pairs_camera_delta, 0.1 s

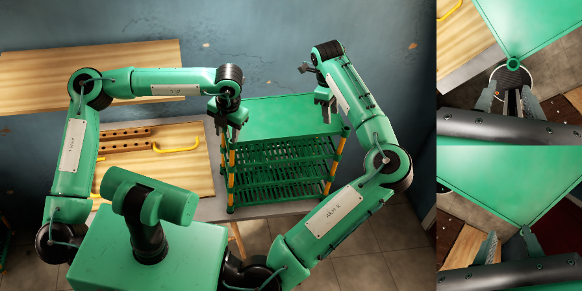R 347 -95 1282, 21 74 63, 57 -62 54, 44. L 26 -32 1235, 0 64 76, 83 43 -36, 44. Base. Camera 1363, 0 -66 -75

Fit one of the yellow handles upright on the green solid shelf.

R: position x=+0 y=+0 z=+0 | L: position x=+0 y=+0 z=+0 | base forward=+0 left=+0 turn_left=+0.2
